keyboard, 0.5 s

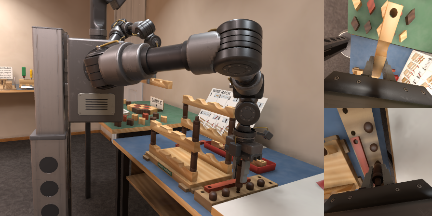R 262 355 778, 0 100 0, 49 0 -87, 22. L -54 133 1450, 0 100 0, 87 0 49, 24. Base. Camera 439, 1 19 98, 100 -5 0

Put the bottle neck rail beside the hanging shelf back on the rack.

R> a19 r75 w22 x22 L> x24
